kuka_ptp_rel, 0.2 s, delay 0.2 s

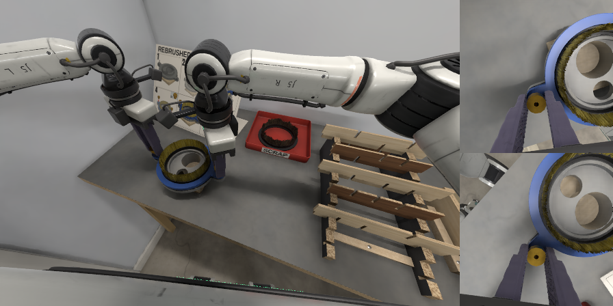R joints 96 3 -87 91 -84 93 -24, 390 58 98, 0 0 -100, 93 37 0, 25. L joints 106 55 -101 105 -81 90 23, 446 267 98, 0 0 -100, -45 -89 0, 27. Torso joints 340. Base. Head 5 49. Camera 148 7 446, 65 6 -76, 9 -100 0

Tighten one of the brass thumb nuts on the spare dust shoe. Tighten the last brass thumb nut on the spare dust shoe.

R: PTP_REL {A1 0.73, A2 0.00, A3 -0.79, A4 0.01, A5 0.69, A6 -0.75, A7 23.87}
R: GRIP(0.1)
L: PTP_REL {A1 -1.36, A2 0.09, A3 1.73, A4 0.07, A5 -0.64, A6 0.82, A7 -23.70}
L: GRIP(0.0)
